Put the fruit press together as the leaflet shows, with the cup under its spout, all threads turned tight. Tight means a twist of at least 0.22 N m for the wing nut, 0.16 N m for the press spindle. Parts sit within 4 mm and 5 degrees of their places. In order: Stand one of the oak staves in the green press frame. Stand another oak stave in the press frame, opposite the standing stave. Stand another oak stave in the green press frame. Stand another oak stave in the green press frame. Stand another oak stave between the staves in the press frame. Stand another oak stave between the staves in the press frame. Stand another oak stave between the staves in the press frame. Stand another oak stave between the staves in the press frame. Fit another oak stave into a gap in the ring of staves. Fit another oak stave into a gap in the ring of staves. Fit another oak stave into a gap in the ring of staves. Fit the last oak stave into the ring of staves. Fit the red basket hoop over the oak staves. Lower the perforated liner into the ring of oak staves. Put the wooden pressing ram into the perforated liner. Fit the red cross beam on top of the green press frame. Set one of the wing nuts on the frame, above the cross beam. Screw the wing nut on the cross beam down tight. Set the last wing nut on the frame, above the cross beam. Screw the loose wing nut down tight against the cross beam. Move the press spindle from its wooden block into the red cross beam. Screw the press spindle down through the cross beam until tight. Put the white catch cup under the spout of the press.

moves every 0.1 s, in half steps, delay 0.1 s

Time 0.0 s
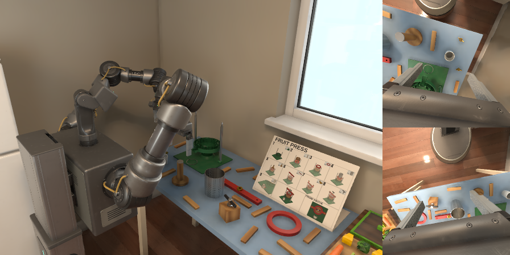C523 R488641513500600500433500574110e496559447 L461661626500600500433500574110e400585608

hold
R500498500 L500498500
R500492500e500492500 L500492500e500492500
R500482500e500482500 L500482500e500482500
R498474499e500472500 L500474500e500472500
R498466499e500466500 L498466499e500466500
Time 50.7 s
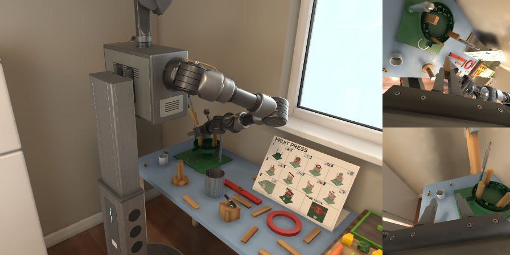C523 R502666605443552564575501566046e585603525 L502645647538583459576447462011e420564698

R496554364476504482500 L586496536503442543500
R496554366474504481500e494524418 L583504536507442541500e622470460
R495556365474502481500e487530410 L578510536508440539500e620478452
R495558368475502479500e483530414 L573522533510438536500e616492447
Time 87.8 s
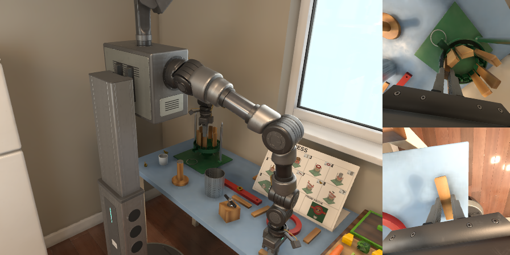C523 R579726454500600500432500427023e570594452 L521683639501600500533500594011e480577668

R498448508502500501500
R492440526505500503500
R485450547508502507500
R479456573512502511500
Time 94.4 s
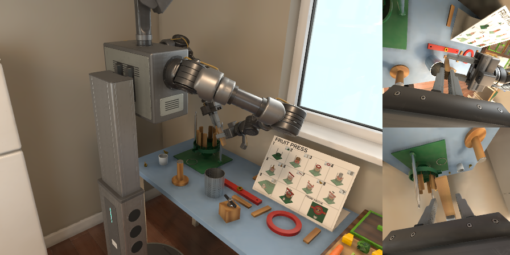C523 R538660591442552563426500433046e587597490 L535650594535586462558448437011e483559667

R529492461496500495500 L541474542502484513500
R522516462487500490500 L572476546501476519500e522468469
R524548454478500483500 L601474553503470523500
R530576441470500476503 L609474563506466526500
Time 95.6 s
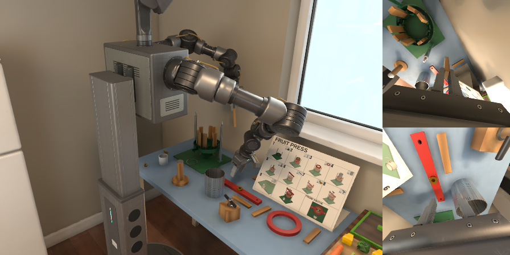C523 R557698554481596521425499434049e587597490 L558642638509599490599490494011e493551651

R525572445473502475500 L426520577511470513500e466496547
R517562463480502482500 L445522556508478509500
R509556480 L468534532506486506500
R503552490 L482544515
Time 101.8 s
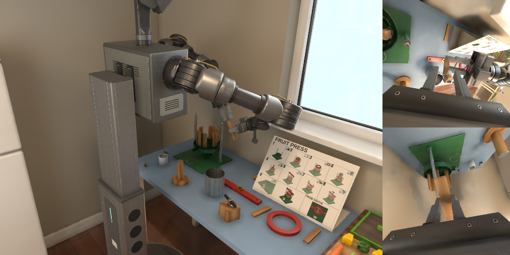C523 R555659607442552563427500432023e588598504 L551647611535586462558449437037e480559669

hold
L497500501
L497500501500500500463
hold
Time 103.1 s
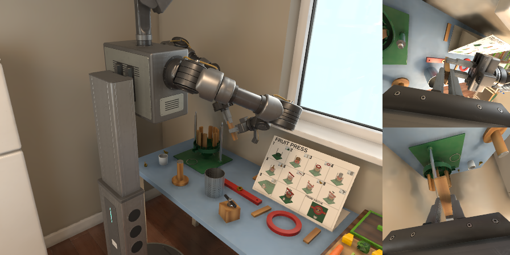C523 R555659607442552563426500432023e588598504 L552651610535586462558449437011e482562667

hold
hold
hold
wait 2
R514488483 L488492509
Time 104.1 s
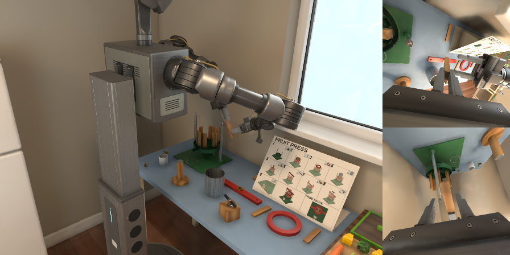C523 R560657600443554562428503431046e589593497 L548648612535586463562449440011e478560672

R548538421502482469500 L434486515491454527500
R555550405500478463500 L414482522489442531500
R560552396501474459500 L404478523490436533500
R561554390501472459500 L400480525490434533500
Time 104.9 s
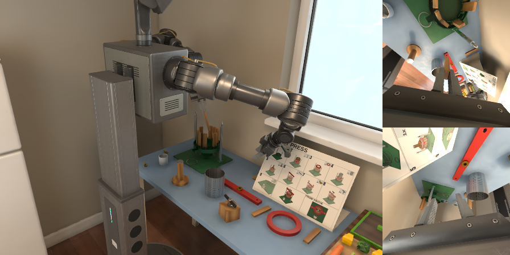C523 R583676561458579546465533412046e589584482 L516641622523594476597480515011e463550682

R567556388494464462500 L458496552496428528500
R564554389493462464500 L472500560498428527500
R564554389492462465500 L487502566499426525500
R567554388491460467500 L506506573500426523500
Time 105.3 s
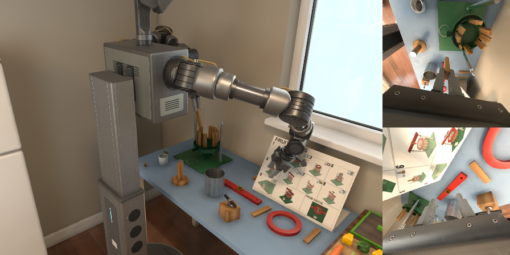C523 R596688538469589533497534406049e588583478 L508641633516597483579498561011e458548685

R568554387488460468500 L521510579501426522500e505496496
R566552390487460470500 L533514583505426519500e518500489
R567554388486460471500 L541516588506426517500e523506488
R567552388485458473500 L543518589507426516500e531510483
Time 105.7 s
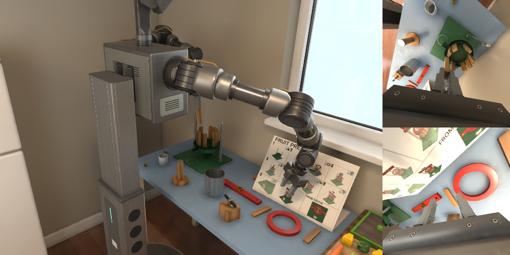C523 R608697519480596522525526407049e588584477 L512642646509599490544505589011e459548684

R566550390484458475500 L542516587508430514500e534516481
R561546399485460478500 L536512569508440509500e532516481
R555544409486464480500 L526512552507450508500
R540540431488472484500 L517514535506468506500
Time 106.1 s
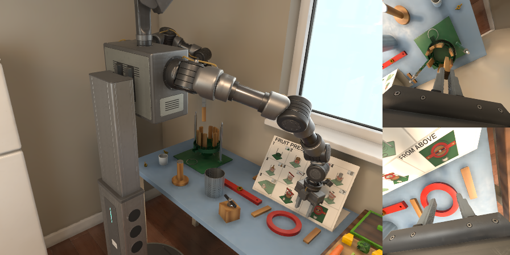C523 R623708494494600507557509418049e587590480 L521646664502600498493502600011e466551680

R530540448489480487500e488548514 L512520523503482502500
R518546469492488493500e484560523 L507530516
R508550486 L504536509
R501536498 L501526503
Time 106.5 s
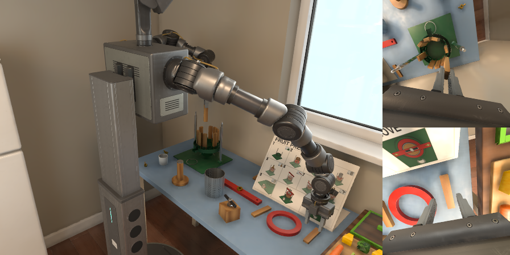C523 R628717485500600500567500426049e584602485 L523650669500600500481500598011e469556679

hold
hold
R500498500501500498500 L498498499
hold
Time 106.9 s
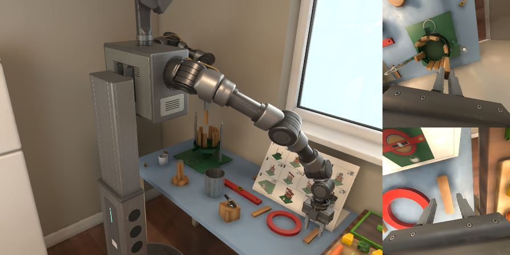C523 R628720485500600500567500426049e583604486 L523653669500600500481500598011e469557679

hold
R499512502500502500500 L500524500
R498524499 L500550500501500498500
R498530499500502500500 L498574499
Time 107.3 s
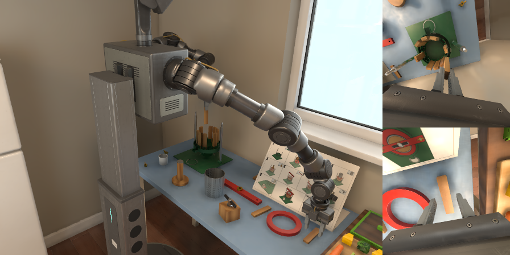C523 R628722485500600500567500426049e582606488 L523656669500600500481500598011e469560679

R500526500 L500580500
R499516502 L500580500e509552489
L500568500e509542489
L498550499
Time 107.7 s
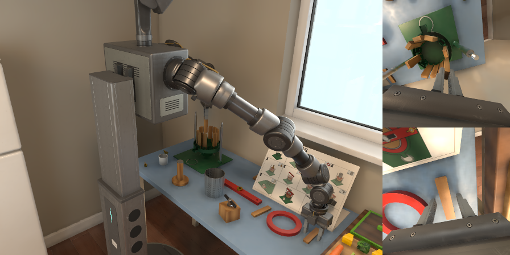C523 R628726485500600500566500425049e580611491 L523671669501600500481500598011e471570677

L498536499
L500528500
R500500500500500500460 L500530500
R500500500500500500460 L499532502
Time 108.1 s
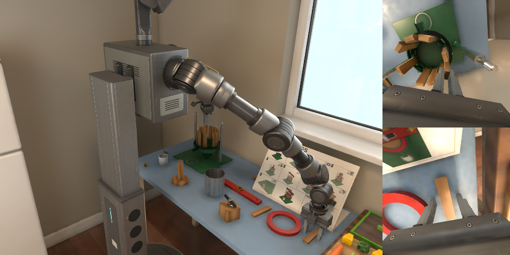C523 R628726485500600500566500425049e580611491 L523678669501600500481500598011e472574676

R500500500500500500460 L499530502
R500498500500500500460 L500520500
R500498500500500500468
hold
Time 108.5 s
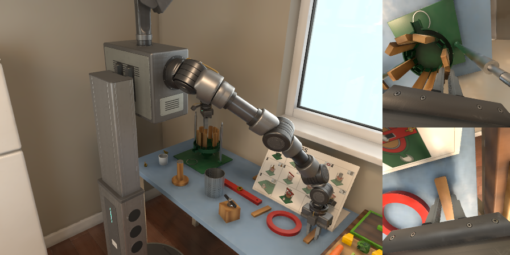C523 R628726485500600500566500425023e580611491 L523683669501600500481500598011e473578675

hold
hold
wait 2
R499476502 L499502502500500500516
R497452505
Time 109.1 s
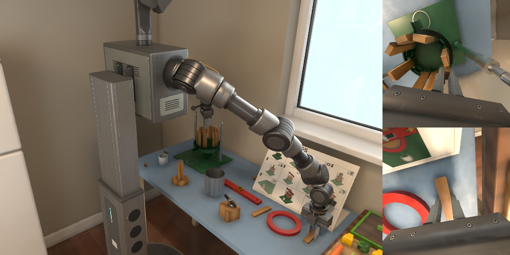C523 R628726485500600500566500425023e581610490 L523683669501600500481500598011e473578675

R491442516503494502500
R479450532506488506500
R466458554510480510500
R455460573514472512500 L500494500
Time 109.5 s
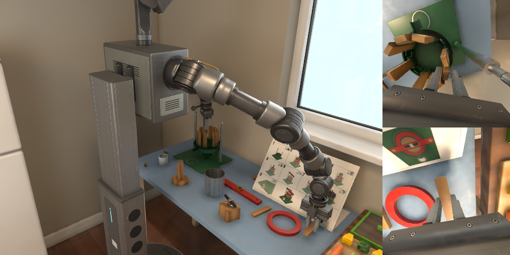C523 R625716489499600503570503429023e585596482 L523684669501600500481500598027e473579675

R446460589518466513500 L499472497
R441456598521464512500 L496446495498502499500
R437452605524462514500 L491438488498514496500e485446522
R435450605525462512500 L484444479496530495500e478446522
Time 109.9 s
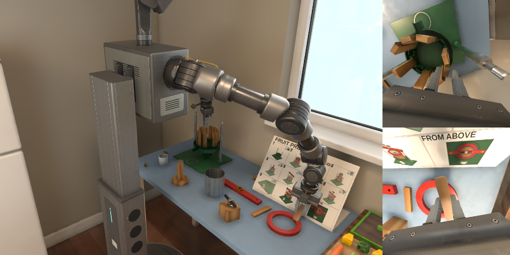C523 R615707507489598513584517448023e587588480 L523677668501600500483501598027e471572677

R434450607528462512500 L474444462493556492500
R434450610529462510500 L464436449492576486500
R434450610530462508500 L459430439491588483500
R434448610531462506500 L464428435493594480500
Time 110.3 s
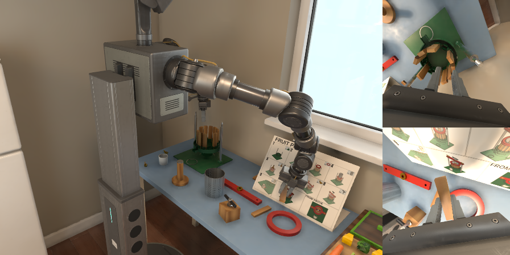C523 R602698528476593527592530476023e589583481 L517665660507600494523504597027e462561684

R435448608531464506500 L477432431495596476500e465444517
R435448608532464505500e510488527 L497440429496596475503e481450505
R436450606533466503500 L518448429499594474500
R436450606534466501500 L537454429503594471504
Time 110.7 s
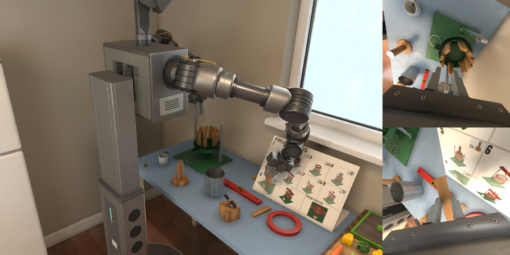C523 R589687550465586538594535507023e590581486 L514652647516597484578498563027e458552685

R436450606536468502500 L553460429505592468500
R437448605537470500500 L566468430505590464500e535486476
R436448604538470499500 L577474431508588463500e542488471
R436446606539472497500 L584474431510588459504e548492465
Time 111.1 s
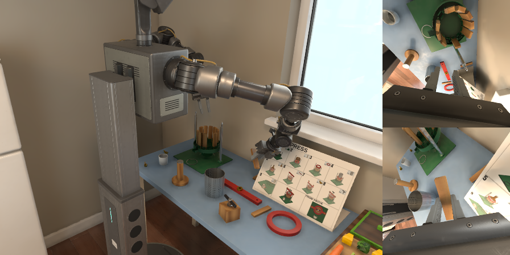C523 R576677571455575549589529536023e592582492 L525645633525593474597476504031e465548681

R437448605539474497500 L586476432512586459500e550496462
R438450603539474497500 L581478436512580459500e548500461
R443452594537476496500 L565482447512568463500e536500470
R450458582533482496500 L544490463510550471500e523502481
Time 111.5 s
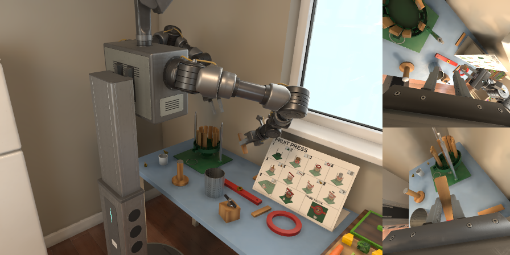C523 R565668590448563557581517556023e592584499 L540641621531589466577456455035e473548675

R456464572528486495500 L530506476506528482500e522512482
R462468561524488495500 L525516477e521518484
R476480537515492497500 L515516486e517516487
Le505504496
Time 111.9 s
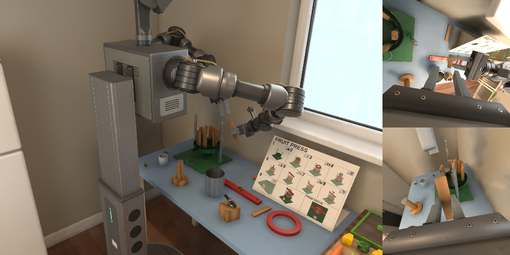C523 R555660606442552563574501567023e592586509 L548641614534586462558449436035e479550670

hold
hold
hold
hold
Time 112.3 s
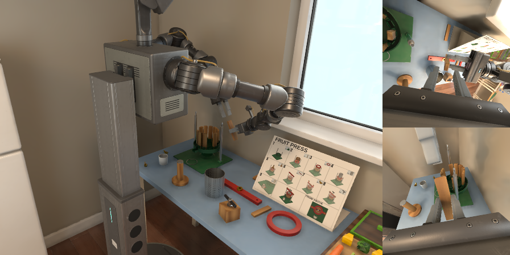C523 R555659606442551563574500568023e592587508 L548642613534586462558449437035e479550669

hold
hold
L500502500
hold
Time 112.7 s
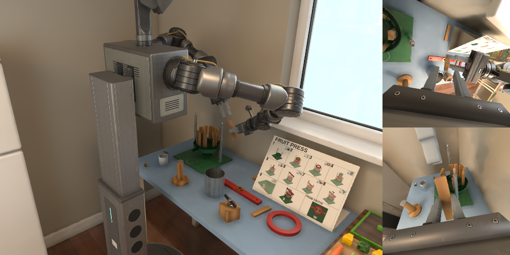C523 R555660607442551563574500568023e592587508 L548642614535586462558449437035e479550670

hold
hold
L508516491
L517532482
L520542477
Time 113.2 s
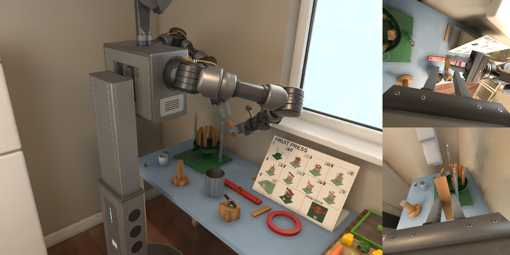C523 R555659607442551563574500568023e592587508 L549643613535586462558449437035e479551669

L517536482501500498500
L509522489
L502510497
hold
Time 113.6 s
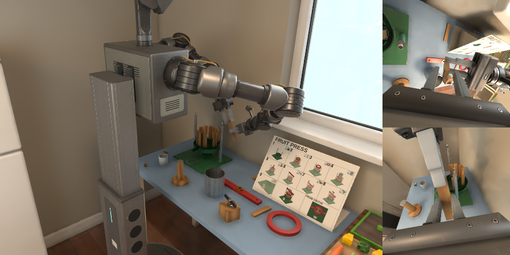C523 R555660606442551563574500568023e592587508 L552650610535586462558449437035e483557666

L497500501500500500465
L500498500
hold
hold
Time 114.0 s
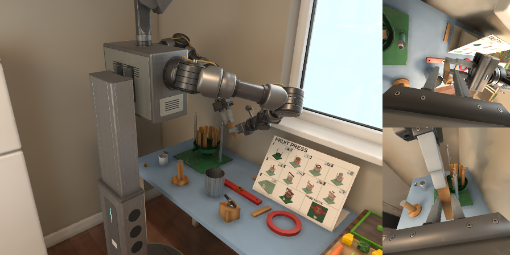C523 R555659607442551563574500568023e592587508 L552650610535586462558449437028e483557666

hold
hold
R499500502500500500523
hold
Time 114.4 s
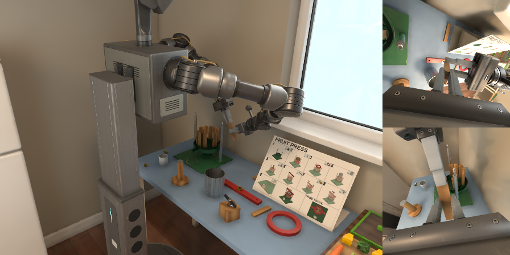C523 R555659606442551563574500568023e592587508 L552650610535586462558449437011e483557666

hold
hold
hold
hold
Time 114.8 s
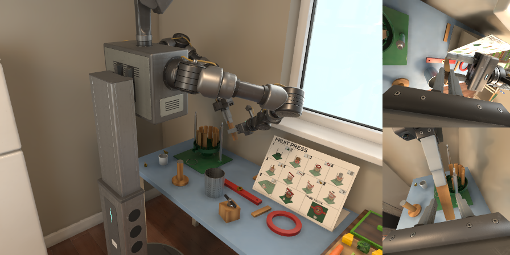C523 R555660607442551563574500568046e592587509 L552650610535586462558449437011e483557666

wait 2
R514488483 L491486508
R527480465 L483472518499496502500
R530490455490506501500 L485466519497482510500
R522510455479512504500 L487468511492464521500
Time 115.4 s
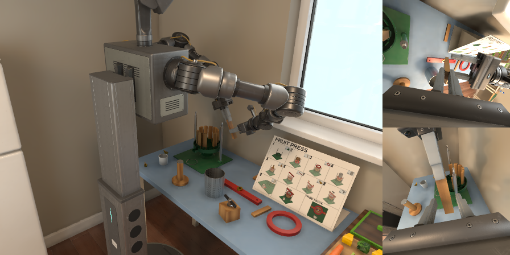C523 R558657602442552563574500567046e592584503 L550647612535586463560449438011e481554668

R521536440463522509500 L489454512488442532500e499462495
R524558422450530510500 L487438518486426540500
R528572403441540510500e498490467 L484428523487416543500
R529576397439544509503e497494468 L478432526488414541500
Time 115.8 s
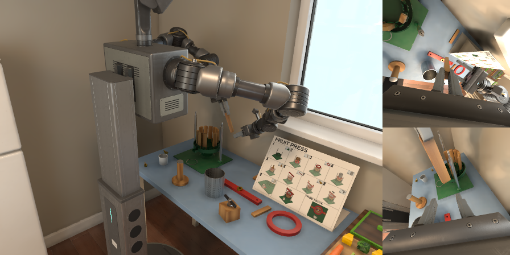C523 R563665589449565556583521551046e592582497 L548637615529590469589462474011e480546667

R530578392440550507500e497494468 L472442532491412539500
R531578393442552504500e495504472 L465456540492412537500
R531578393444556500500e494508471 L459476550493410535500
R531578393445558499500 L454492559497408533500
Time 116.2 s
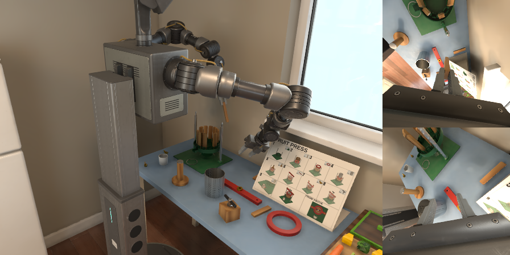C523 R569681568463583542592538507049e591582491 L542626622521595478594487533011e477539668

R531578393449560496500 L455516557498406531500
R533574394452562491500 L461530551500406528500e497518510
R532574392456564488500 L469550542504406525500e508528502
R532574392460566486500 L474560533508406523500e516538496
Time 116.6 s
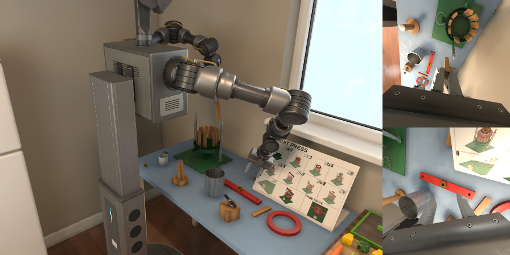C523 R575694549478594525587531463049e590585487 L534628632512598486562503578011e475541671

R531570398463564483500 L479568525507412520500e520548493
R528562412469558482500 L484564521509418517500
R521552436477544484500 L488554516507434511500
R512546459485528489500 L491546511507450508500
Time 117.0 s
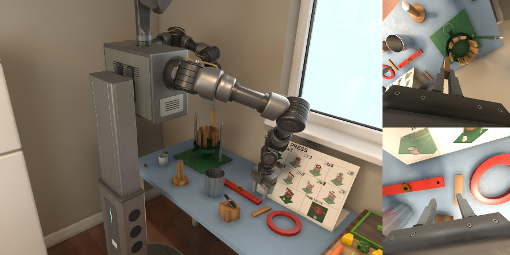C523 R582710527496600504561506421049e588593485 L530642638502600497498503600011e480552669

R506548478494514494500 L493548508504472505500
R502548489 L496552502
R500534496 L497538501
hold
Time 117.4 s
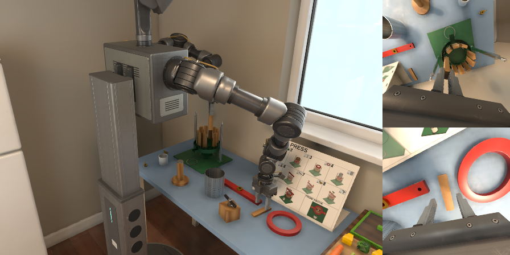C523 R583718523500600500553500415049e586597487 L529651639500600500481500598011e481558668

L500500500
hold
hold
hold
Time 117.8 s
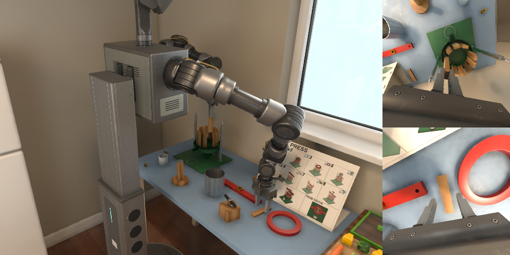C523 R583720523500600500553500415049e586599488 L528653639500600500481500598011e481559668

hold
L501498498
L501498498
hold
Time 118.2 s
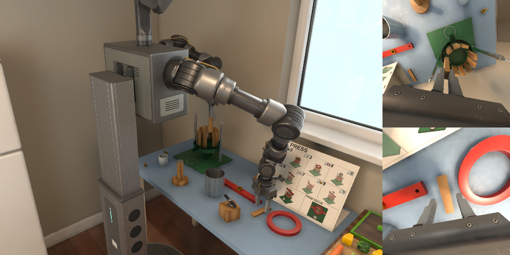C523 R583720523500600500553500415049e586598488 L529653639500600500482500598011e481559668

hold
R500512500 L500524500499498497500
R500526500498502499500 L500550500
R499532502 L499576502e507550495
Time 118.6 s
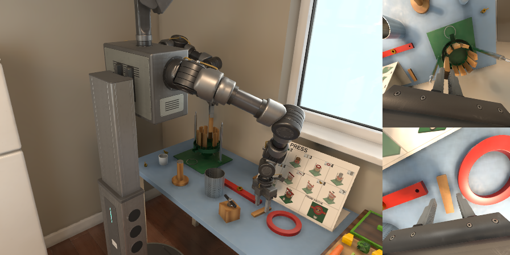C523 R583721523500600500553500415049e585600489 L529656639501600500481500598011e481563668

R499526502 L502582501e506550490
R500516500 L500578500
L498568499
L498550499
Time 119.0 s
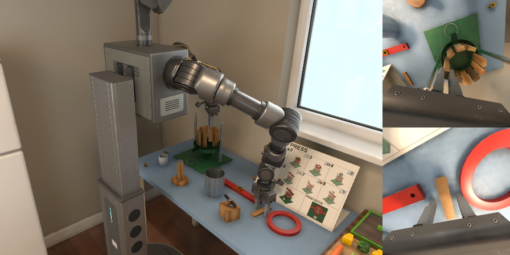C523 R583726523500600500553499415049e585603491 L529671639501600500481501598011e483573666

R498498499 L497536501
L500528500
R500500500500500500460 L500530500
R500500500500500500460 L500530500
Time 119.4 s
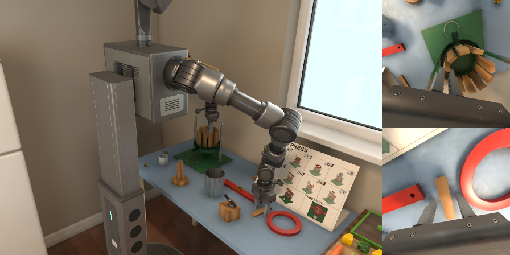C523 R583726523501600500553499415049e585603490 L529679639501600500481501598011e483578665

R500500500500500500460 L502528501
R500500500500500500460 L500520500501500498500
hold
hold
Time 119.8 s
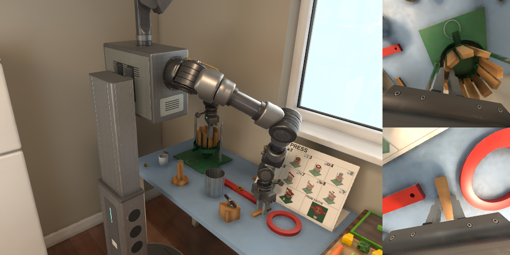C523 R583726523501600500553499415023e585603491 L529683639501600500481500598011e483581664

hold
hold
hold
hold
R499478502e507480495 L500504500500500500516
